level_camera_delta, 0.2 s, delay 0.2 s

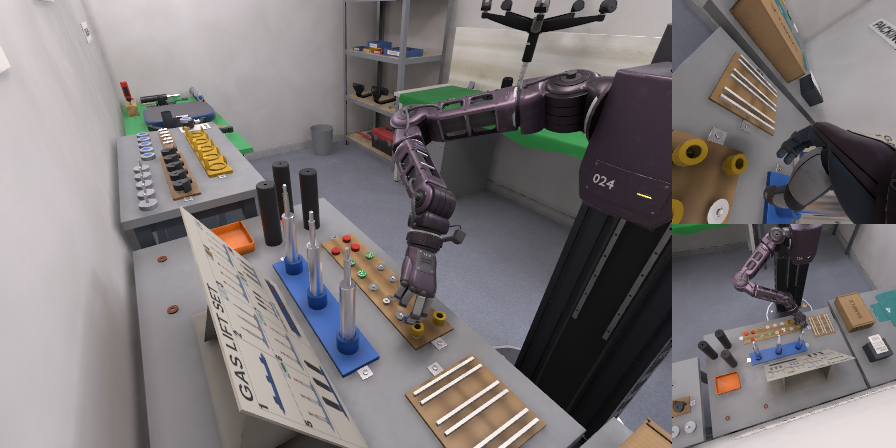R 123 483 450, -34 94 -2, -1 -3 -100, 35, tips 13 16 104, 20 63 106, 6 63 105, -8 34 56, -18 33 50. Base. Camera 561, -1 54 84, 100 2 0

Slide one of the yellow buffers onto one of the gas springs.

R518510504501508468501t500500500i500500500m500500500r500500500l500500499 B500500500
